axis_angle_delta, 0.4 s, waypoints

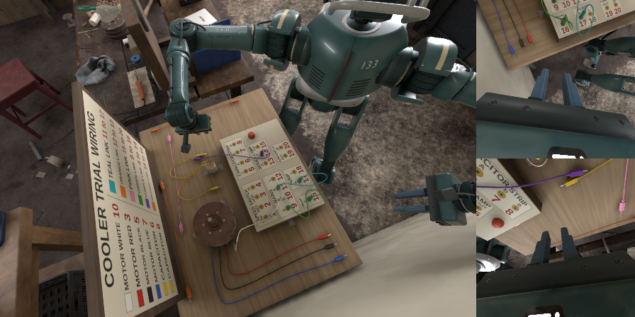R 388 -386 919, -32 -7 -95, 46 -88 -9, 20. L 419 263 980, 9 -51 -85, -98 -19 0, 25. Base. Camera 698 -46 1598, -35 -23 -91, -40 91 -8

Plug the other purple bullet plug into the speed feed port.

right position: 2.3 2.4 0.2; rotation: -0.01 -0.12 0.99 37.2
left position: 0.0 0.0 0.1
base: 0.0 0.0 0.0
